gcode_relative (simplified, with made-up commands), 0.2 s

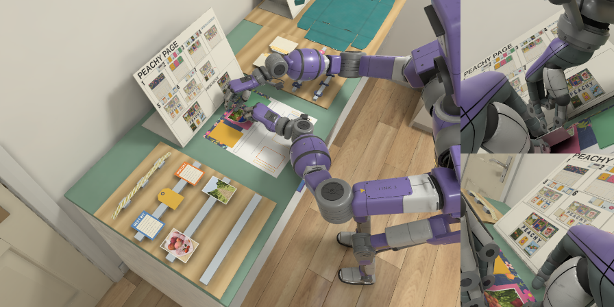R 701 -188 24, 31 33 -89, 86 30 41, 9, tips 15 29 125, 15 63 126, 6 44 75, -10 40 66. L 634 -154 28, 63 -34 -70, -67 22 -71, 0, tips 15 -38 125, 23 -50 125, 6 -52 125, -10 -41 60. Base. Camera 581 652 947, 8 -56 -82, -99 -15 0

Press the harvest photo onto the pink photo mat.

T1 G91 G1 X0.3 Y0.3 Z-3.3 A0.0 B0.0 C0.0 S10.0
